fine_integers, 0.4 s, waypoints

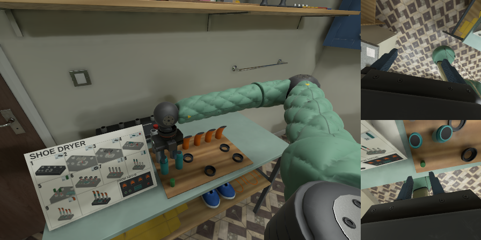R 528 -277 184, -1 0 -100, -16 -99 0, 40. L 527 693 540, 0 0 -100, 0 -100 0, 110. Base. Head -35 33. Camera 130 -50 665, 68 -49 -54, -58 -81 0
52784,-27701,18416,31306,-2567,-114,3985,52720,69335,54042,31388,6,-46,11000,0,0,0,-6188,5698

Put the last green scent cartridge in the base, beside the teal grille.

51442,-28116,6832,31319,-2572,14,3985,52724,69326,53895,31399,8,-44,11000,-1,-3,-1,-6177,5697
